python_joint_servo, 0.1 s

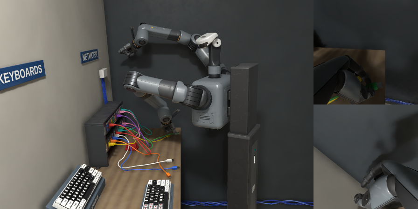R joints 138 42 -107 62 -93 73 -29, 706 -31 558, 84 35 -42, 26 -93 -27, 9, tips 26 28 124, 25 64 125, 6 44 75, -13 40 67. L joints 101 45 -111 122 -145 23 -64, 364 -80 37, -29 -39 -88, -85 52 5, 1, tips 21 -34 124, 25 -60 124, 6 -43 75, -13 -40 67. Torso joints 606. Base. Camera -502 1408 674, 54 -81 -25, -84 -54 -5
right.servo_j([2.412, 0.730, -1.863, 1.079, -1.617, 1.278, -0.502])
right.gripper.move(0.009)
right.move_thumb(0.026, 0.028, 0.124)
right.move_index(0.025, 0.064, 0.125)
right.move_middle(0.006, 0.044, 0.075)
right.move_ring(-0.013, 0.040, 0.067)
left.servo_j([1.763, 0.782, -1.941, 2.128, -2.523, 0.403, -1.110])
left.gripper.move(0.001)
left.move_thumb(0.021, -0.034, 0.124)
left.move_index(0.025, -0.060, 0.124)
left.move_middle(0.006, -0.043, 0.075)
left.move_ring(-0.013, -0.040, 0.067)
torso.move(0.606)
base.move(0.000, 0.000, 0.000)

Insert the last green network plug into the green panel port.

right.servo_j([2.413, 0.727, -1.862, 1.072, -1.615, 1.280, -0.507])
right.gripper.move(0.010)
right.move_thumb(0.025, 0.028, 0.124)
right.move_ring(-0.013, 0.041, 0.067)
left.servo_j([1.919, 0.891, -1.950, 2.215, -2.370, 0.430, -1.093])
left.gripper.move(0.000)
left.move_thumb(0.030, -0.039, 0.123)
left.move_index(0.024, -0.048, 0.120)
torso.move(0.605)
base.move(0.000, 0.000, 0.001)
